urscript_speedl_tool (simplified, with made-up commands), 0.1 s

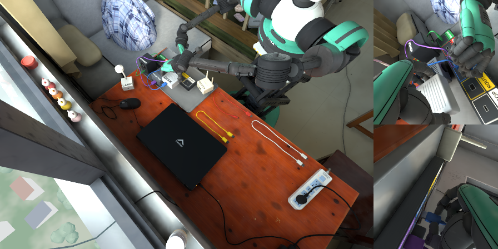R -96 817 688, -65 37 -67, 72 2 -69, 5, tips 18 32 107, 19 59 108, 6 45 63, -10 43 55, -22 42 51. L -90 775 617, -1 100 -3, 70 -1 -71, 69, tips 15 -10 124, 21 -93 125, 4 -94 125, -12 -94 121, -28 -89 109. Base. Camera 878, -3 91 41, 100 3 0

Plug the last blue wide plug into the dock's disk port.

right: speedl(in_tool([0.003, 0.000, 0.004, -0.06, -0.02, 0.02]), a=5)
right: rq_move(255)
right: set_thumb([0.000, 0.000, 0.000])
right: set_index([0.000, 0.000, 0.000])
right: set_middle([0.000, 0.000, 0.000])
right: set_ring([0.000, 0.000, 0.000])
right: set_little([0.000, 0.000, 0.000])
left: speedl(in_tool([0.000, 0.000, 0.000, 0.00, 0.00, 0.00]), a=5)
left: rq_move(112)
left: set_thumb([0.000, 0.000, 0.000])
left: set_index([0.000, 0.000, 0.000])
left: set_middle([0.000, 0.000, 0.000])
left: set_ring([0.000, 0.000, 0.000])
left: set_little([0.000, 0.000, 0.000])
set_base([0.000, 0.000, 0.00])
